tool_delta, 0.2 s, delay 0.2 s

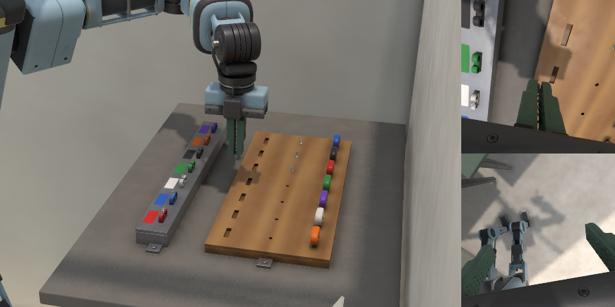R -592 389 814, 0 100 0, -72 0 -70, 110. L 18 633 1323, 0 100 -1, 98 -1 -21, 4. Base. Camera 720, 1 44 90, 100 -1 0

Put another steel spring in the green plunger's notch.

R500500500500500500500 L501415503501501499496 B500500500
